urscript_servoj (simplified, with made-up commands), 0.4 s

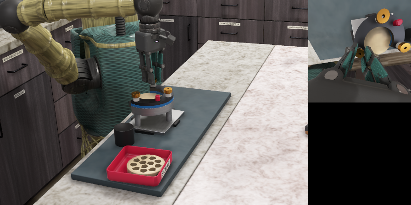R joints 141 29 65 90 133 94 32, 688 -80 1162, 0 0 -100, 36 -93 0, 21. Torso joints 431. Camera 2058 -535 1700, -87 29 -40, 34 94 -5
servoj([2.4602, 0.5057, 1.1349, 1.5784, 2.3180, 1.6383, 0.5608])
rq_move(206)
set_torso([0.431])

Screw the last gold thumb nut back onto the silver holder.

servoj([2.5807, 0.4389, 0.9447, 1.5734, 2.4434, 1.5487, 1.3481])
rq_move(255)
